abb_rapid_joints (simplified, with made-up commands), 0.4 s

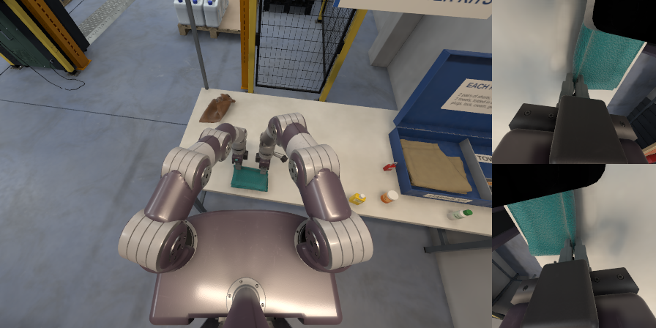R joints -12 81 17 60 7 34 -75, 451 -91 832, -20 3 -98, 96 -16 -21, 8. L joints -19 84 26 32 3 48 -83, 479 38 832, -19 3 -98, -97 16 19, 8. Torso joints 894. Base. Head 0 62. Camera 8 0 1751, 47 0 -88, 0 -100 0
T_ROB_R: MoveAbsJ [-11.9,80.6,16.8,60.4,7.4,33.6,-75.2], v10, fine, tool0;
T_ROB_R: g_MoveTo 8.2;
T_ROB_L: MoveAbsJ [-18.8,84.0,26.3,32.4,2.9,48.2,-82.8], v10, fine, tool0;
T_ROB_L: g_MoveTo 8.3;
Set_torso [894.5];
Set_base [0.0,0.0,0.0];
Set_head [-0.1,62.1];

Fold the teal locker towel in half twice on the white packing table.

T_ROB_R: MoveAbsJ [-11.7,78.6,17.1,62.0,7.7,35.1,-75.6], v30, fine, tool0;
T_ROB_R: g_MoveTo 5.4;
T_ROB_L: MoveAbsJ [-19.0,81.0,27.4,34.6,2.7,49.0,-82.5], v40, fine, tool0;
T_ROB_L: g_MoveTo 6.5;
Set_base [0.1,0.0,0.0];
